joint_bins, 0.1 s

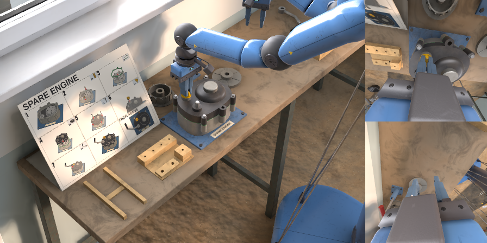R joints 21 6 104 0 -110 69, 440 -355 187, 0 0 -100, -100 0 0, 41. L joints -21 37 47 0 -84 -11, 603 16 133, 0 0 -100, -53 -85 0, 7. Torso joints 830. Base. Camera 245 1430 1402, 18 -70 -70, -97 -25 0

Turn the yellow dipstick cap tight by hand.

128 128 128 128 128 128 110 128 128 128 128 128 127 64 128 128 128 128
